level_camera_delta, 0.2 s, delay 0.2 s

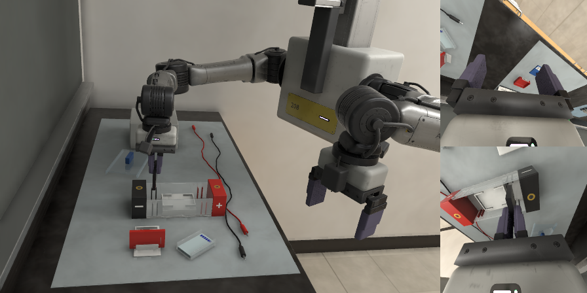R -122 440 849, 0 100 0, -100 0 -9, 7. L 231 330 526, 0 100 0, 56 0 -83, 94. Base. Camera 573, 4 40 92, 100 -10 0

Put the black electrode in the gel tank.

R499520506501488499497 L500500500 B500500500
